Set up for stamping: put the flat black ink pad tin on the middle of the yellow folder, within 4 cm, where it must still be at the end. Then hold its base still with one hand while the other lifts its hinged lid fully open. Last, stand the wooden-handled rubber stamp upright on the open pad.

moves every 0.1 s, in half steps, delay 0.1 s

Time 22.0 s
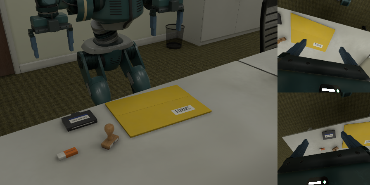C529 R422582477500600499584501555110e366532528 L521575510500600500584500554110e558531575

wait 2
R494504498
R489508494501498498500
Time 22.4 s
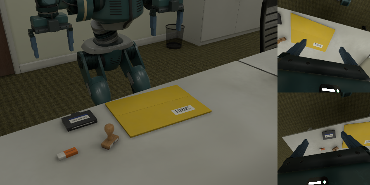C529 R422583477500600499584501555110e366533528 L521575510500600500584500554110e558531575

R482514492501494496500e487516507
R476522490499492496500e484520510
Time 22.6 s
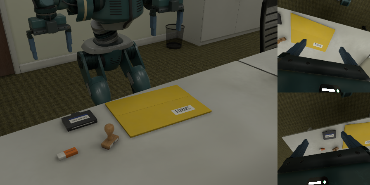C529 R420584476501600500583499556110e365535528 L521575510500600500584500554110e558531575

R473528487500490494500e483532507
R473536487502488494500e484538505
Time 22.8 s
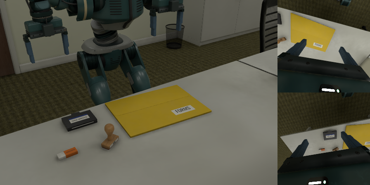C529 R416587474504600499580497559110e363538529 L521575510500600500584500554110e558531574

R473546487502484492500e484544505
R478554489500478492500e487550502
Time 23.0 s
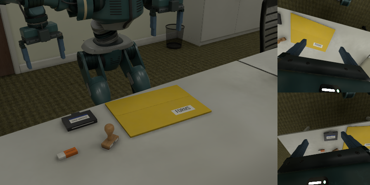C529 R413592473507600501577494564110e361543530 L521575510500600500584500554110e558531575

R487560489500474492500e490556499
R497566489502470492500e495558494
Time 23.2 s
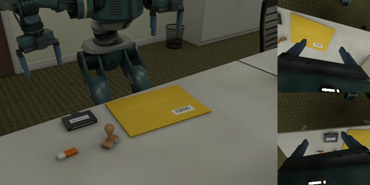C529 R411599472510599502570492571110e360549529 L520575510500600500584500554110e558531575

R509570490502466492500e502558486
R521572492500460494500e510562482
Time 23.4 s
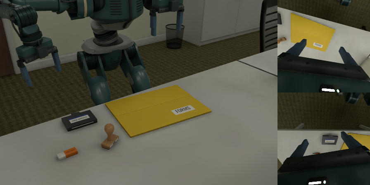C529 R412607471513599505559489580110e360556528 L521575510500600500584500554110e558531575

R535570490498456493500e518562476
R545568489497452495500e529550467
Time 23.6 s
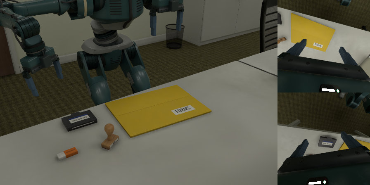C529 R416615470514599507544488589110e362563525 L520575510500600500584500554110e558531574

R555560490497450497500e534542467
R561552492494448498500e541538463
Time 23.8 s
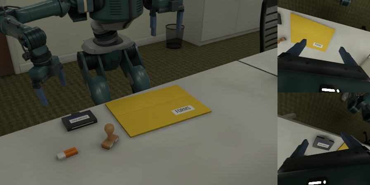C529 R422622468514599508526488596110e366568521 L521575510500600500584500554110e558531575

R564544491494446500500e543528463
R562534488491448501500e545516462
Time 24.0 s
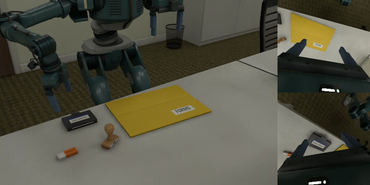C529 R429627467512599509506490599110e371572517 L520575510500600500584500554110e558531575

R561526488491450503500e547510462
R554520488490454505500e544506468
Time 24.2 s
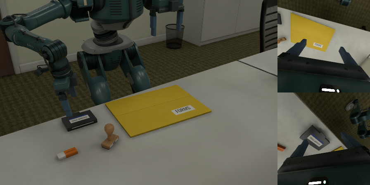C529 R435630466509599508486493599110e377573513 L521575510500600500584500554110e558531574

R548512486489458507500e543500470
R542506486489462507500e537500476
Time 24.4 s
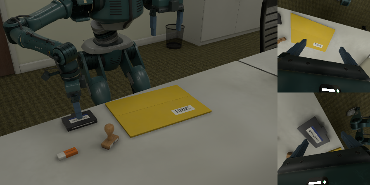C529 R441632464505600505470497595110e382573510 L521575510500600500584500554110e558531574

R535504488492468506500e531496480
R526502491494476505500e524492484
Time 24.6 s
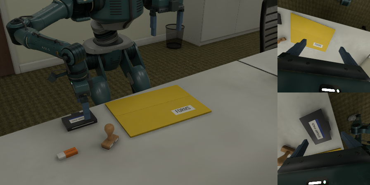C529 R445633463502600503458499591110e385573507 L521575510500600500584500554110e558531574

R517500493494484505500e516494490
R510500495497490503500e510498495
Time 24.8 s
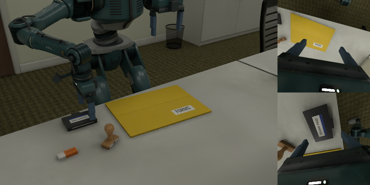C529 R447633462500600501452500588110e387572506 L521575510500600500584500554110e558531575

Re505498497
hold
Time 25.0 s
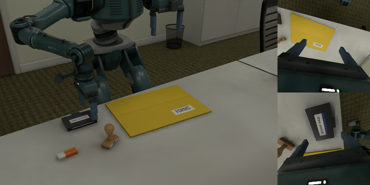C529 R448633462500600500450500587110e388572506 L520575510500600500584500554110e558531574

hold
R496508501498500499483
R492518500
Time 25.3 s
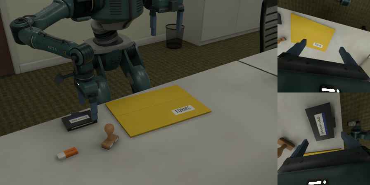C529 R448633462500600500450500587110e388572506 L521575510500600500584500554110e558531574

R492528498
R492534498500502500500
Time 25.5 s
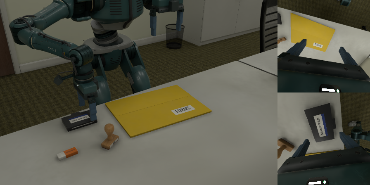C529 R446635462500600500450500587093e387573506 L520575510500600500584500554110e558531574

R496530501
R498520499
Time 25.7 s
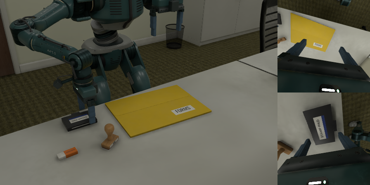C529 R446639461500600500451500587093e387574507 L521575510500600500584500554110e558531574

hold
R500502500
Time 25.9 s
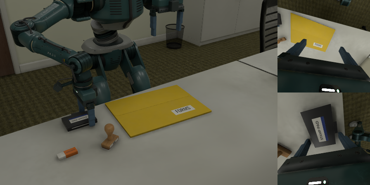C529 R446641461500600500451500587093e387574507 L521575510500600500584500554110e558531574

hold
hold
R500500500500500500460
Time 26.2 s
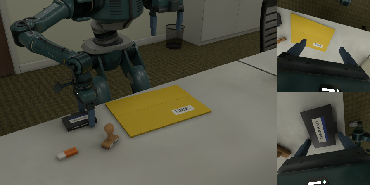C529 R446641461500600500451500587093e387574507 L521575510500600500584500554110e558531574

R500500500500500500460
R500500500500500500460
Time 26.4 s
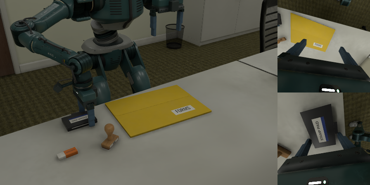C529 R446641461500600500451500587079e387574507 L521575510500600500584500554110e558531574

R500500500500500500460
R500500500500500500490
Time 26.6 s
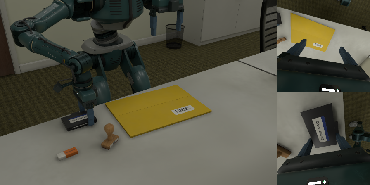C529 R446641461500600500451500587075e387574507 L521575510500600500584500554110e558531574

R500500500500500500490
R500496500500500500490
R500486500
R510474503
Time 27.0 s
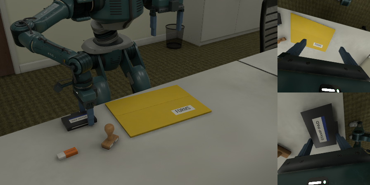C529 R446640461500600500451500587075e387574507 L521575510500600500584500554110e558531574

R525466508500498500500
R548468515500494500500
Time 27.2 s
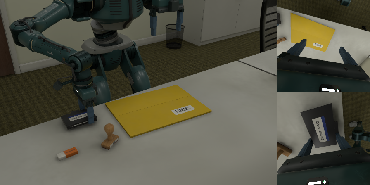C529 R447637462500600500451500587075e388573506 L520575510500600500584500554110e558531574

R572480525502492501500
R589492530500492500500
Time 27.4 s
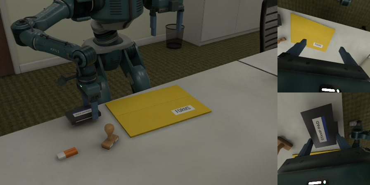C529 R453634464500600500448500586075e393574504 L520575510500600500584500554110e558531574

R599496533500492500500e566508477
R602498536500490500500e574504477
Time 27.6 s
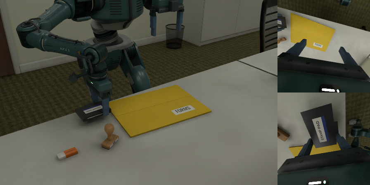C529 R464633467500600500446500584075e400575501 L520575510500600500584500554110e558531574

R602498534500490500500
R602498534498490499500
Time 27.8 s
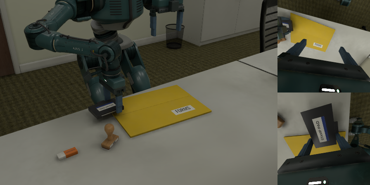C529 R476633471500600500443500582075e409576499 L521575510500600500584500554110e558531574

R601500534498490499500
R602500536500490500500
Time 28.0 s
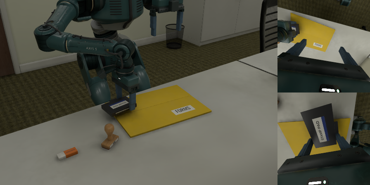C529 R487633475500600500439500580075e419577498 L521575510500600500584500554110e558531574

R602500536500492500500
R599498533500492500500
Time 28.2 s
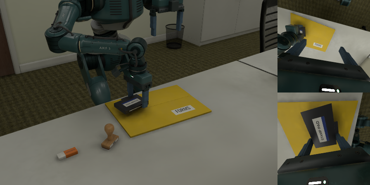C529 R498633479500600500437499577075e429578499 L521575510500600500584500554110e558531574

R591498531498492499500
R576498526499492497500
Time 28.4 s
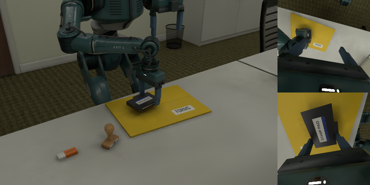C529 R509633483499600500434499575075e439578500 L521575510500600500584500554110e558531574

R551500518
R527500508500498500500
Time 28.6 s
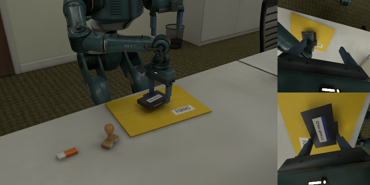C529 R517633485500600500432500574075e445578502 L521575510500600500584500554110e558531574

R510498503500498500500
R502498501
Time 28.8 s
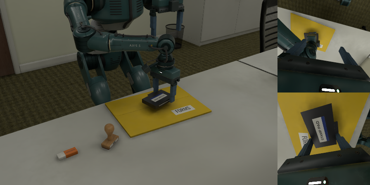C529 R519633486500600500432500573075e446578502 L521575510500600500584500554110e558531574

hold
hold
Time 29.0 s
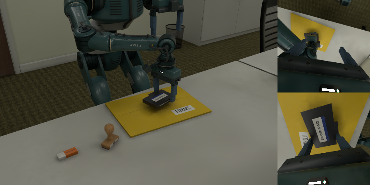C529 R519633486500600500432500573075e446578502 L521575510500600500584500554110e558531574

R500508500
R500518500
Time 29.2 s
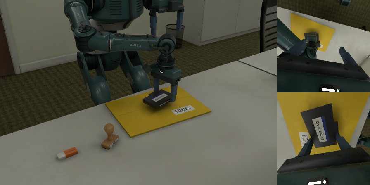C529 R519634486500600500432500573075e446578502 L521575510500600500584500554110e558531575

R500524500e502502501
R501524498
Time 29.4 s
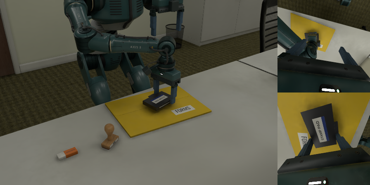C529 R519637486500600500432500573075e446579502 L521575510500600500584500554110e558531574

R501516498
R500510500500500500523
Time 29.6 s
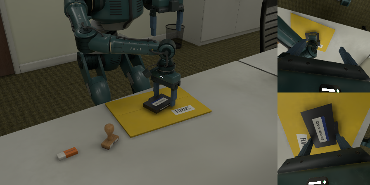C529 R519639486500600500432500573075e447579503 L521575510500600500584500554110e558531575

hold
hold
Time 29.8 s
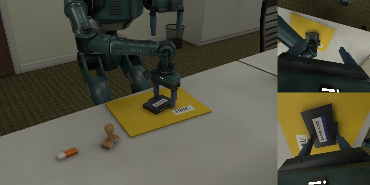C529 R519639486500600500432500573083e447580503 L521575510500600500584500554110e558531575

hold
hold
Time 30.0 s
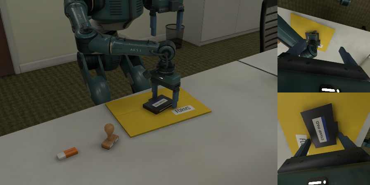C529 R519639486500600500432500573098e447580503 L521575510500600500584500554110e558531575

hold
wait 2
L510506507497500503460
